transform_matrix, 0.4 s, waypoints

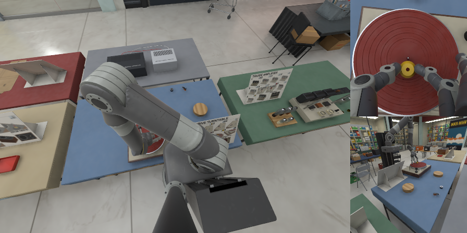R 303 314 164, 48 2 -88, 7 -100 1, 25, tips 0 -27 176, 30 100 174, 0 21 178, -30 101 174. Base. Head -10 63. Camera 2 146 1027, 45 -8 -89, -17 -98 0
matrix: 0.876 0.066 0.478 0.303 0.065 -0.998 0.019 0.314 0.479 0.015 -0.878 0.164; gripper: 0.025; thumb: 0.000 -0.027 0.176; index: 0.030 0.100 0.174; middle: 0.000 0.021 0.178; ring: -0.030 0.101 0.174
base: 0.000 0.000 0.000
head: -0.176 1.100

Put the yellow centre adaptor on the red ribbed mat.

matrix: 0.871 0.057 0.487 0.312 0.054 -0.998 0.021 0.313 0.488 0.008 -0.873 0.162; gripper: 0.010; thumb: 0.000 -0.023 0.175; index: 0.030 0.101 0.173; middle: 0.000 0.015 0.176; ring: -0.030 0.102 0.173
